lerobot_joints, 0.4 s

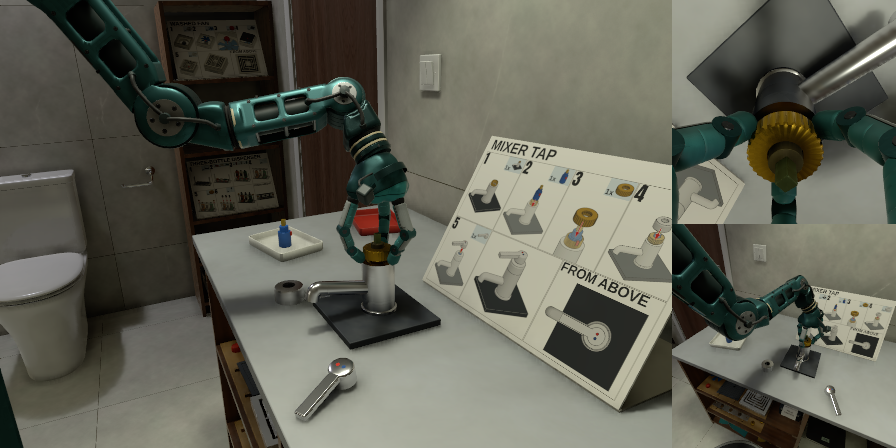R joints 36 25 73 -32 -75 -124, 436 -326 934, -1 1 -100, -1 100 1, 41, tips 0 -29 152, 26 15 152, -24 14 152. Torso joints 824. Camera -126 -830 1229, 65 70 -31, 72 -69 -4
{"j1.pos": 35.9, "j2.pos": 25.0, "j3.pos": 73.0, "j4.pos": -32.1, "j5.pos": -74.9, "j6.pos": -124.3, "grip.pos": 28, "thumb_x.pos": 0.0, "thumb_y.pos": -29.2, "thumb_z.pos": 151.7, "index_x.pos": 26.1, "index_y.pos": 15.0, "index_z.pos": 152.1, "middle_x.pos": -23.9, "middle_y.pos": 13.8, "middle_z.pos": 151.8, "t1.pos": 823.9}

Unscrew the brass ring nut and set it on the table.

{"j1.pos": 40.2, "j2.pos": 20.4, "j3.pos": 80.4, "j4.pos": -11.4, "j5.pos": -62.4, "j6.pos": -162.6, "grip.pos": 19, "thumb_x.pos": 0.0, "thumb_y.pos": -30.1, "thumb_z.pos": 151.7, "index_x.pos": 25.1, "index_y.pos": 15.1, "index_z.pos": 152.2, "middle_x.pos": -23.0, "middle_y.pos": 13.8, "middle_z.pos": 151.9, "t1.pos": 824.1}
